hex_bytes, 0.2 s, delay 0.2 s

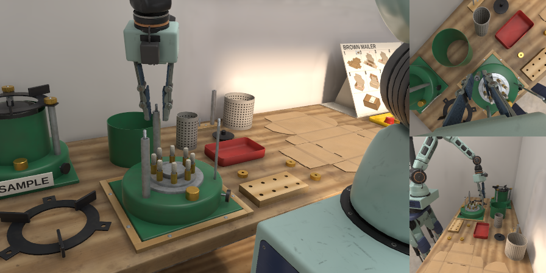R -92 224 672, 1 97 25, 100 -1 1, 26. Base. Camera 398, 2 39 92, 100 -5 0

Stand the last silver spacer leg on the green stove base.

8D082C6C280D8057FAC7A800800800
